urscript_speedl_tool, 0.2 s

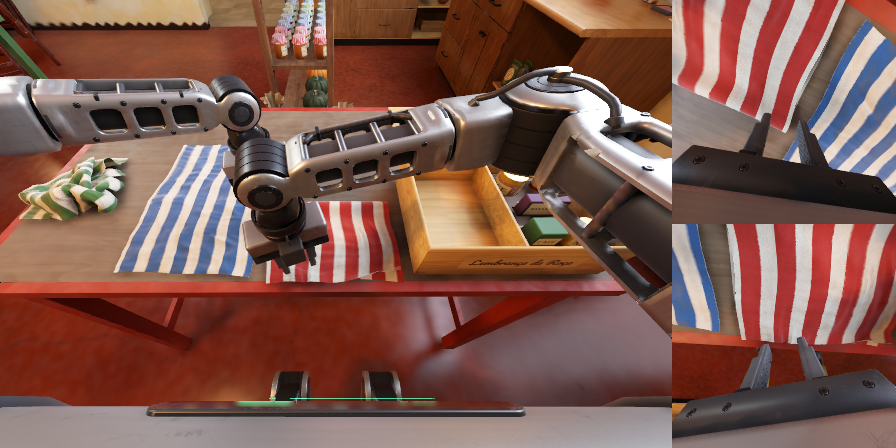R -66 395 201, 5 100 1, 94 -5 33, 36. L -135 398 351, 6 100 1, -97 6 -22, 36. Base. Head 0 54. Camera 1257, 0 81 58, 100 0 0

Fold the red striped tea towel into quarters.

speedl(in_tool([0.038, -0.086, 0.009, -0.01, 0.00, 0.47]), a=5) # right
rq_move(171) # right
speedl(in_tool([-0.024, 0.004, 0.012, 0.05, 0.00, 0.50]), a=5) # left
rq_move(171) # left
set_base([0.000, 0.000, 0.00])
set_head([0.00, 0.00])
